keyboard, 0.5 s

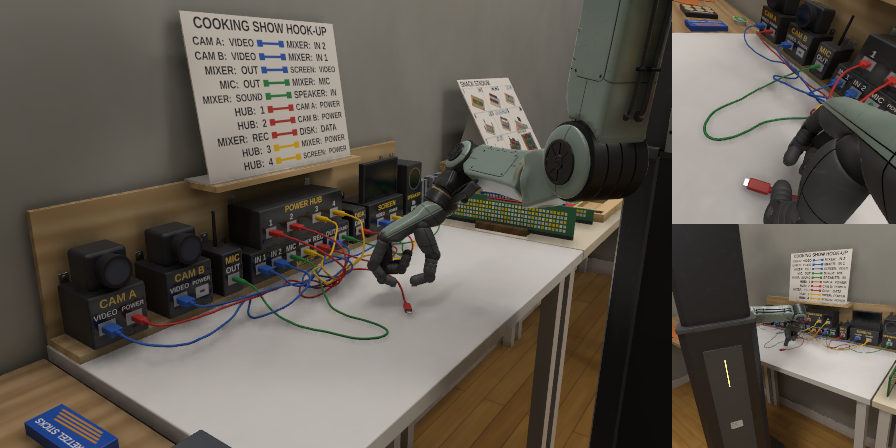R 122 390 947, -1 95 -31, -100 2 10, 10, tips 22 36 129, 23 77 131, 8 52 89, -13 49 80. Base. Camera 426, 0 27 96, 100 1 0

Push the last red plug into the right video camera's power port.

> d2 f5 s2 k2 q13
